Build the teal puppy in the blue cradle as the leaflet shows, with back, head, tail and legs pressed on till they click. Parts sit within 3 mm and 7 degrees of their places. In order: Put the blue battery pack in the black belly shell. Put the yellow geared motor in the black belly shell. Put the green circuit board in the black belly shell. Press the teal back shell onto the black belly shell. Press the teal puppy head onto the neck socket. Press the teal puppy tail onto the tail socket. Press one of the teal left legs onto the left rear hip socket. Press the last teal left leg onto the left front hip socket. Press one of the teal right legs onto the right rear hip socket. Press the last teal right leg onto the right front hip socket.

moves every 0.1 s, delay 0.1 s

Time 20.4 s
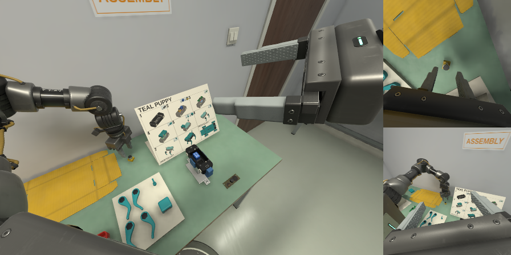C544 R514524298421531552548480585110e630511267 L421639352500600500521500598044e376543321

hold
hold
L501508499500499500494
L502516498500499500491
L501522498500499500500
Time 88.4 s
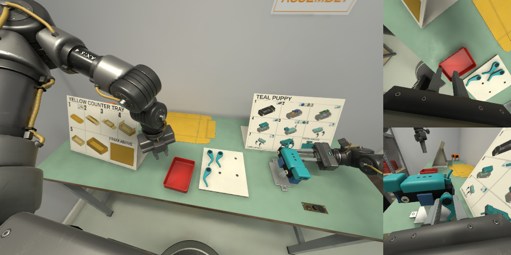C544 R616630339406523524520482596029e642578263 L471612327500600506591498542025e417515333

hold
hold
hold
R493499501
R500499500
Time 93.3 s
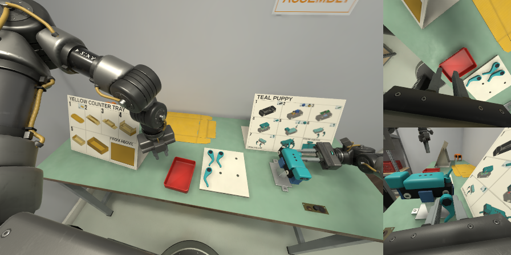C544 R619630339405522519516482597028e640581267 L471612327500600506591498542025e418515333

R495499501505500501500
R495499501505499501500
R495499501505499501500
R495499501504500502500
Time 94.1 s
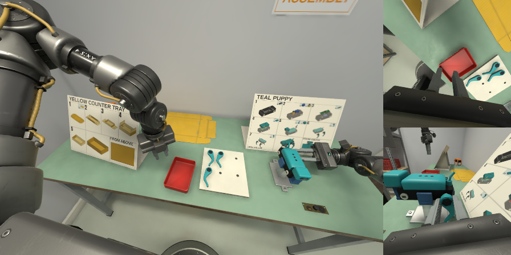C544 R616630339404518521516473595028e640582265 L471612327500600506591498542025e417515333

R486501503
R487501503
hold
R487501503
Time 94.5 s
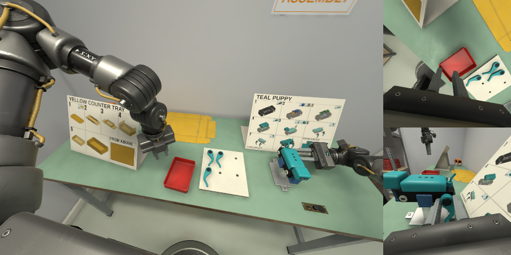C544 R614630340404518521516473595028e641582265 L471612327500600506591498542025e417515333

hold
hold
L497500500
R485501503
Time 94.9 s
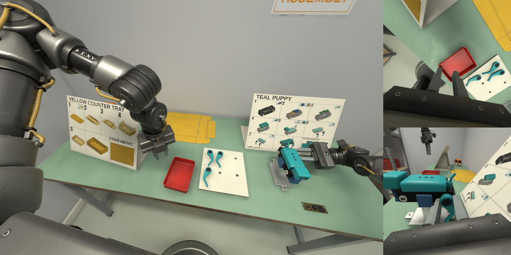C544 R613630340404518521516473595028e640582265 L471612327500600506591498542025e417515333

R484501504
R483501504
R483501503 L497501501
hold
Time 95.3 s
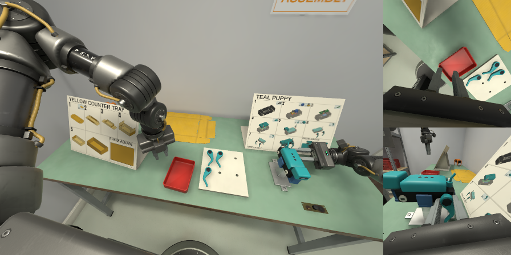C544 R613630340404518521516473595028e640582265 L470612327499600506591498542025e416515333

hold
hold
R492500501
R500500500
R505500499
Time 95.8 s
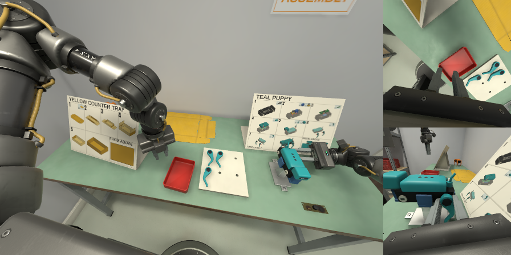C544 R613630339404518521516473595028e640582265 L471612327499600506591498542025e416515333

R509500499
R512500499 L502500501
R513500498
R507500499
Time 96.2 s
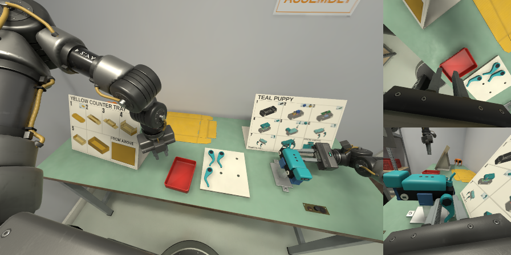C544 R617630339404518521516473595028e641583265 L471612327500600506591497542025e418515333

hold
hold
R499500500 L499500499
R499500501
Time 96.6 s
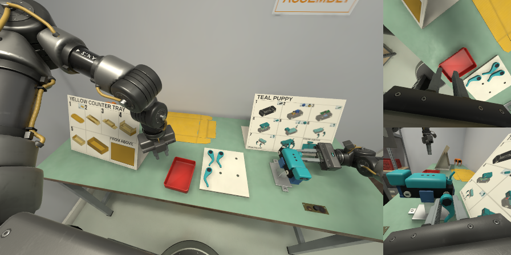C544 R619630338404518521516473595028e641583266 L471612327500600506591498542025e418516333

hold
L499499500
hold
hold
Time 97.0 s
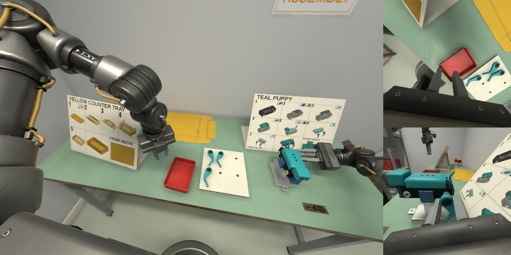C544 R619630338404518521516473595028e640583266 L471612327500600506591498542025e417515333

hold
R496502501
R492503501501500499500
R490502501
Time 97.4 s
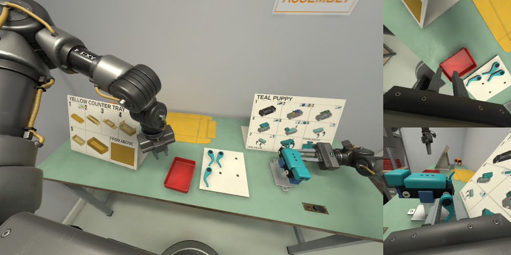C544 R618630339404518521516473595028e640583266 L471612327500600506591498542025e417515333

R491500501
R490500501
R487500501
R484500502
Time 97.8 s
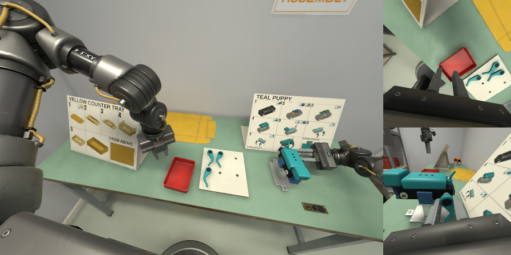C544 R615630339404519522516472595028e640582265 L471612327500600506591498542025e417515333

R481499502 L497501500
R480499503
hold
hold
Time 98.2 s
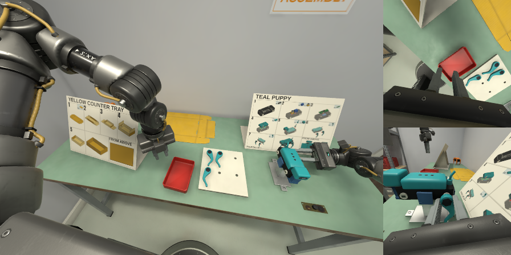C544 R614631339404519523517472595028e640581264 L470612327499600506591498542025e416516333

R480499503500498501500
hold
R481499503
hold
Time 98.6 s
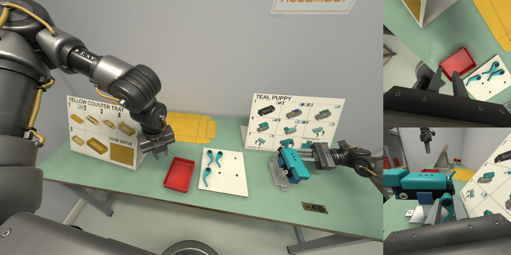C544 R614631339404519522517473595028e640582264 L470612327499600506591498542025e416516333

hold
R491499501
R500499499
R505499499
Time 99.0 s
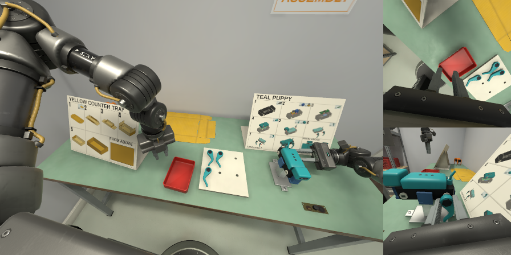C544 R615631339404518521516473595028e641582264 L470612327500600506591498542025e416515333

R508499499e496500506 L499500500
R509501498 L502500500
R507501498 L503500500
hold
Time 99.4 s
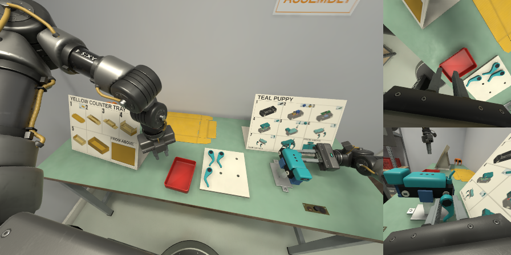C544 R619631338404518521516473595028e640583266 L471612327500600506591498542025e418516333

R500499500
hold
R499499501
R499500501 L499499500
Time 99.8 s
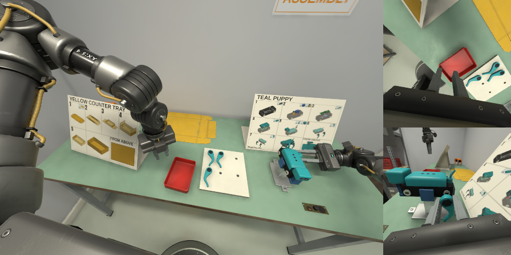C544 R619631338404518521515473595028e640583267 L471612327500600506591498542025e418516333

hold
hold
hold
R498500501501500498500
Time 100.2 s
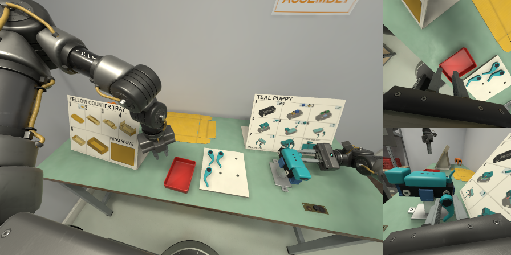C544 R619631338404518521515473595028e640583267 L471612327500600506591498542025e418516333

R496500502502501495500
R494499503502501494500
R493499502502501495500
R492499502502501497500
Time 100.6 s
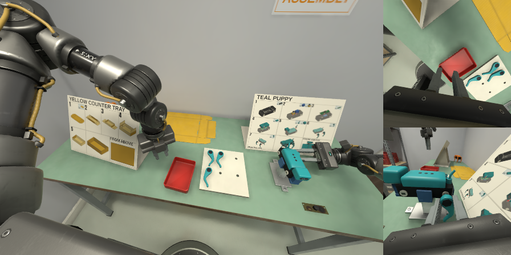C544 R617631339405523522515470594028e642580265 L471612327500600506591498542025e417516333

R492500501
R490500502500500500500
R487500502
R484500502 L498501500
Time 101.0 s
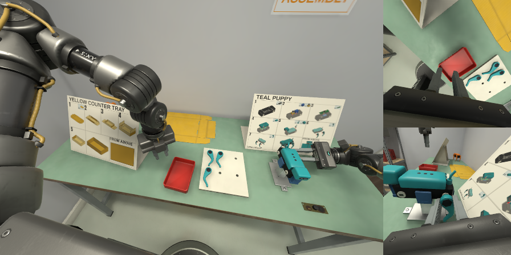C544 R615631340406525524515468594028e642578264 L471612327500600506591498542025e417516333

R481500503 L497501500
R480500503
L496500500
hold
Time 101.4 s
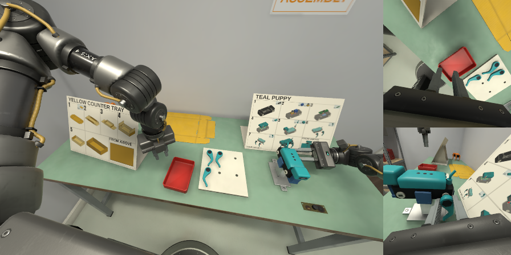C544 R614631340406525525516468593028e642577263 L470612327499600506591498542025e416516333

hold
hold
R491499501
R499499500
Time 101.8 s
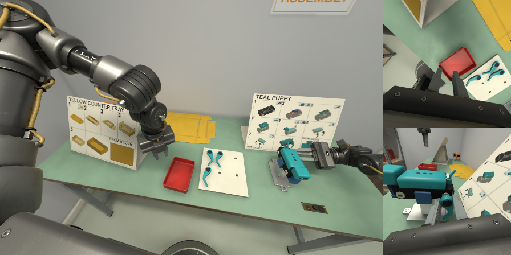C544 R614631340407526525516468594028e642577263 L470612327499600506591498542025e416516333

R505499499
R509499498 L499500500
R509500498 L502500500
R506501498 L503500500
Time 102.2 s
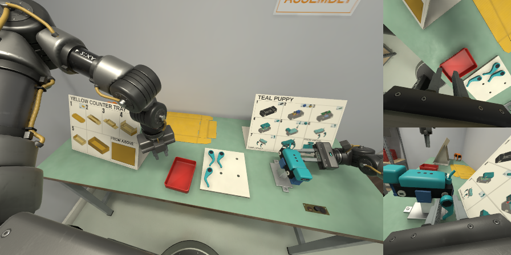C544 R618631339406525523515468594028e643579264 L471612327500600506591498542025e418516333

R502500499
hold
R499499500
hold
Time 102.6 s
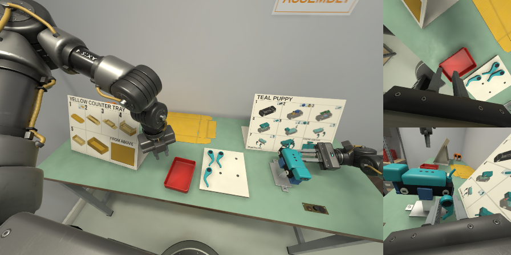C544 R619631339406525523515468594028e643579264 L471612327500600506591498542025e418516333

R499500501 L499500500
hold
L499500500
hold
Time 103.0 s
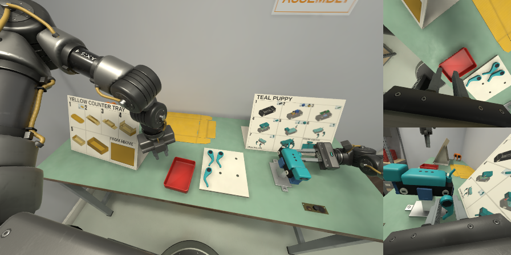C544 R618631339406525523515468594028e642579264 L471612327500600506591498542025e417516333

hold
R499500500501500498500
R497500500501501496500
R496499500501502495500
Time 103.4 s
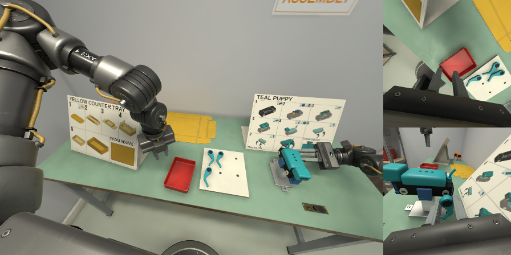C544 R618631339407527524514467593028e643577264 L471612327500600506591498542025e417516333

R496499499501502495500
R496499499502501495500
R496500500501501496500
R494500500
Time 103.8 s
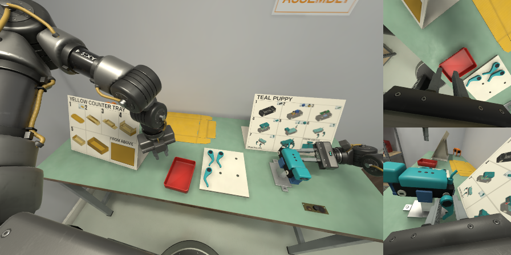C544 R616631339409533526514465593028e646573261 L471612327500600506591498542025e418516333

R492500501
R490499501
R487499501
R484499501
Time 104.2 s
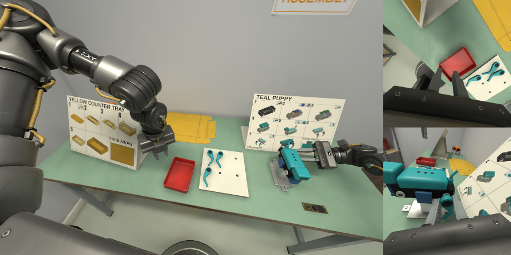C544 R615631339410534527515465592028e645572261 L471612327500600506591498542025e417516333

R481499501
R480499502
L496500499
hold
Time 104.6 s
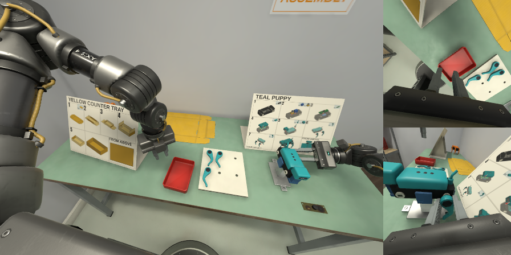C544 R614631340410534528516465592028e645571260 L470612327499600506591498542025e416516333

L495501500
hold
R486499502
R495499500
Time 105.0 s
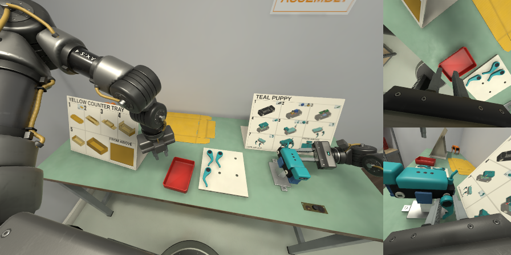C544 R614631339410534528515465592028e645571260 L470612327499600506591498542025e416516333

R502499499 L496500501
R507499499 L498500501
R508500499501500500500
R507501498 L503500500
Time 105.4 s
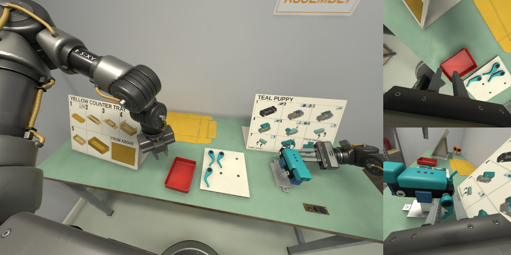C544 R617631339410533526514465593028e646572261 L471612327500600506591498542025e418516333

R504500498
hold
hold
hold
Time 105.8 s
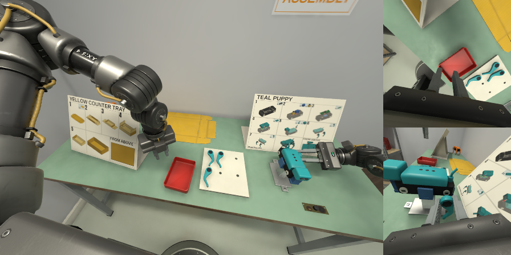C544 R618631338410533527514464592028e646573261 L471612327500600506591498542025e418516333

R499500501 L499500499
hold
hold
hold
R511494500498502499500
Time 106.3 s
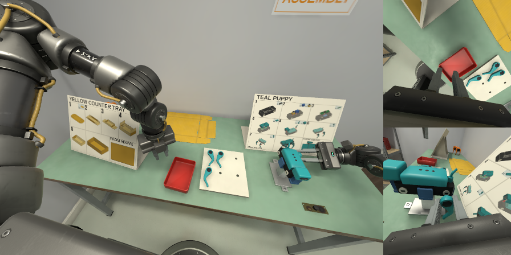C544 R618631339410533527514464592028e646573261 L471612327500600506591498542025e418516333

R523486500496504497500
R526474500492507494500
R521464499489510492500
R509457497488511491500
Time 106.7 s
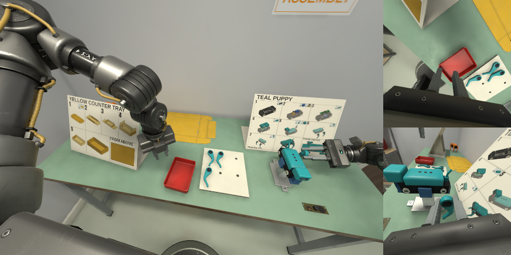C544 R625626339412538529518469593028e647567259 L471612327500600506591498542025e417516333

R499456494488511490500
R488460492487511489500e506455476
R480464491487511489500e505467476
R472470490487510490500e503476481
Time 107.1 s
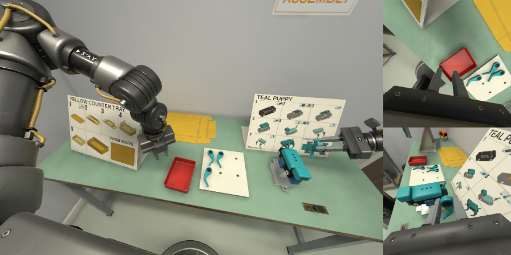C544 R626609337424555535530482594028e651546250 L471612327500600506591498542025e418516333

R466474491488510490500
R460479493487511490500
R457484494488511491500 L499500500
R455489496488512492500
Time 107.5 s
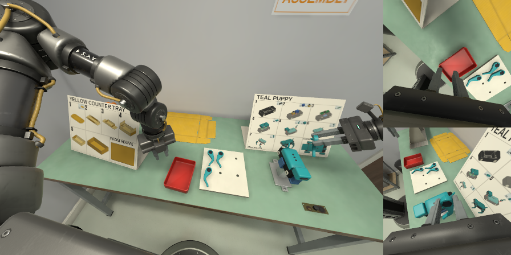C544 R613598334438571535543494590028e652537244 L471612327500600506591498542025e418516333

R454493497488512492500
R454496498487512492500
R453500498487512492500e477475533
R453503498487512492500e472474537
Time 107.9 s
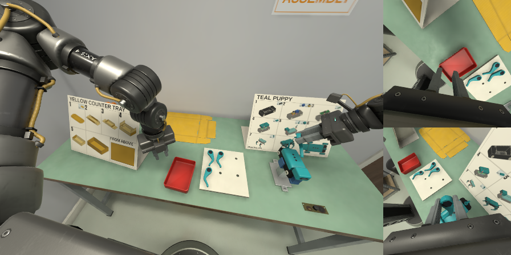C544 R594595332453583530558503582028e647529251 L471612327500600506591498542025e417516333

R453505499488512492500
R454509500488512492500
R454512500488512491500
R455516500488512491500
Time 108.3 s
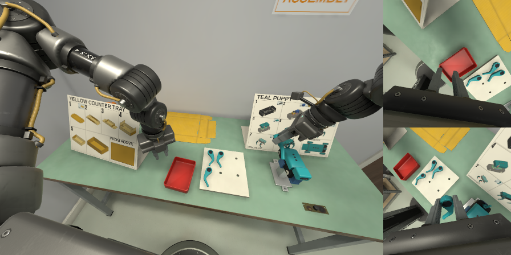C544 R575597332467592522571509569028e635520268 L471612327500600506591498542025e418515333

R455519501488512491500
R457524500488512491500e444497545
R459528500488512491500
R463533499489512490500
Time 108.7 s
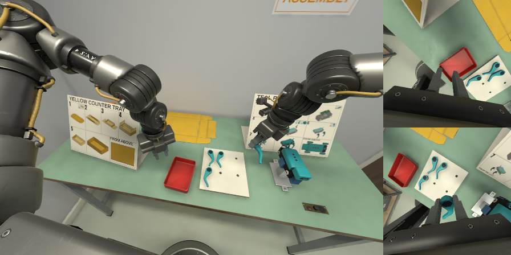C544 R557604333482598509583510555028e614517287 L471612327500600506591498542025e418516333

R466537498489512490500
R470540497489512490500
R473542496489512490500
R478543494489512490500
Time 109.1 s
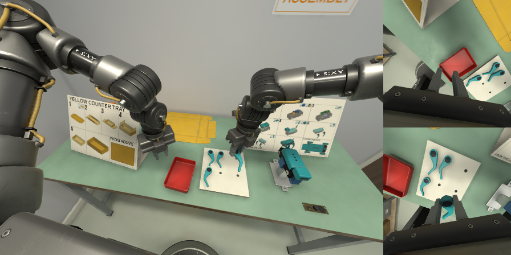C544 R542621332498600493593505536028e586527305 L471612327500600506591498542025e418516333

R483542493489512491500
R488541492489511493500
R492540492491509494500
R496536495495506496500
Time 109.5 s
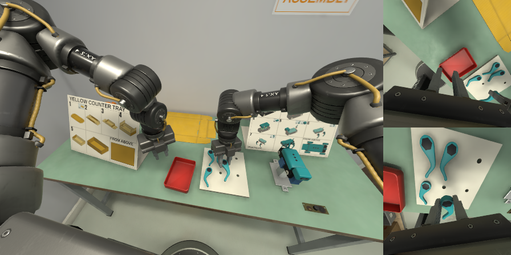C544 R536637330506597478598499522028e574538311 L471612327500600506591498542025e418516333

R499530498
R500520499500500500500
R501511500
R500504500
